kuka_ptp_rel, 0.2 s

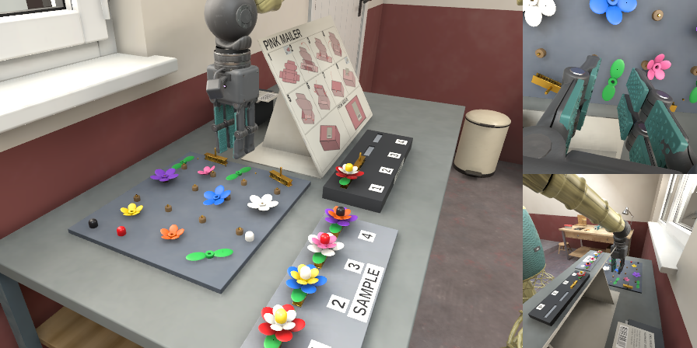R joints 130 30 41 102 -57 -62 -14, 751 -160 89, -1 1 -100, 88 -48 -1, 31. Torso joints 524. Base. Camera 594 529 404, 13 -87 -48, -99 -16 1

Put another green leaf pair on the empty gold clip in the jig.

PTP_REL {A1 -1.21, A2 -0.19, A3 -0.52, A4 -0.50, A5 -0.94, A6 1.04, A7 1.05}
